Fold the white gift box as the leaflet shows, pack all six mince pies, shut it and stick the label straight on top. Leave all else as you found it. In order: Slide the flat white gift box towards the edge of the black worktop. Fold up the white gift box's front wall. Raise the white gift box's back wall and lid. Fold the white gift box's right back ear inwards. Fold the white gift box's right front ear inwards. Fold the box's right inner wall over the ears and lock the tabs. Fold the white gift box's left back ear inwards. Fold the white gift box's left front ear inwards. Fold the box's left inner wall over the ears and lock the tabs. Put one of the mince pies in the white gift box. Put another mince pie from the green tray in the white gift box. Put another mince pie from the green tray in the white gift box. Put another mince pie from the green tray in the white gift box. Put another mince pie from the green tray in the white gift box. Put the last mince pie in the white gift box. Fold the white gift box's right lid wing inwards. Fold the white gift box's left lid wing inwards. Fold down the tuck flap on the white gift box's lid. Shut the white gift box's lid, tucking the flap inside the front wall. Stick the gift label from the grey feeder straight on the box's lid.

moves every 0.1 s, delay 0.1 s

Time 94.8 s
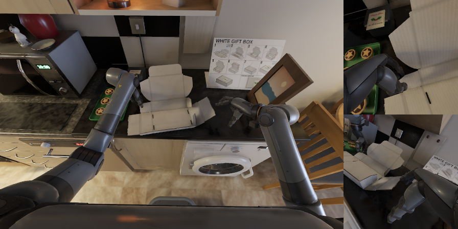C552 R563621343467593518469471591096t517489622i529605624m506605624r487540567e591613230 L455636374538587469529457415019t517471624i525436625m506435625r487460567e429606281 E501552

R504506502495509505500 L501499499500505500500t500496500i499507500m500505500
R504506502495508505500 L501499499500505500500t500495500i499507499m500505500
R504507502496508504500 L501498498500506500500t500495500i499507499m500505500
R501510502496508504500 L502498498500506500500t500495500m500506500
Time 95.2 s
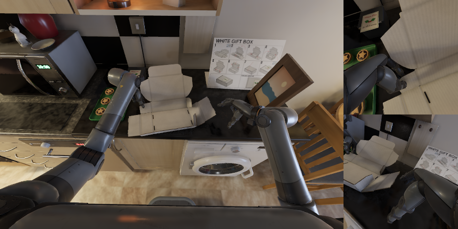C553 R564623344462591516482476595096t517489622i529605624m506605624r487540567e589615229 L457636373536587466523457413009t517467624i524443625m506440625r487460567e429606281 E501552

R493522503497506503500 L501499499500505500500t500499500i500501500m500506500
R485531504499503502500 L500499499500504500500t500493498i500504499m500502499
R485526503 L500500499500503500500t502482493i499511496m500506496r500500498
R491515502 Lt503471487i499517493m500511493r500500497
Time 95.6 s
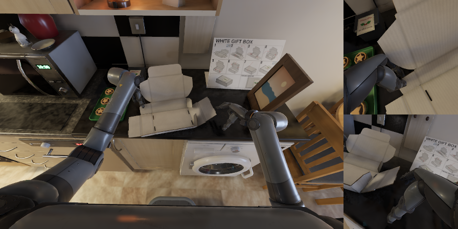C552 R562633346458590515493481598096t517489622i529605624m506605624r487540567e584617228 L457636373532587463516457411001t517464624i524446625m506447625r487460567e428606282 E501552

R497506501 Lt504470485i498519491m500512492
R499502500 Li498520491m500513492r500500497
Lr500500497
L500500500m500513493r500500497
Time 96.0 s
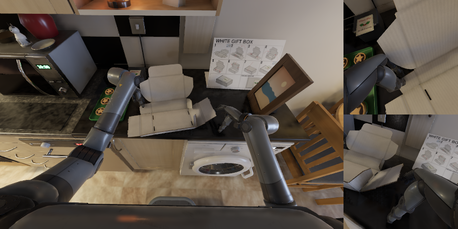C552 R559637346458590515493480598096t517489622i529605624m506605624r487540567e582618228 L457636372532587463515457411000t517460623i524446625m506448623r487460563e428606282 E501552

Lr500500497
hold
Lt504472487r500499497
hold
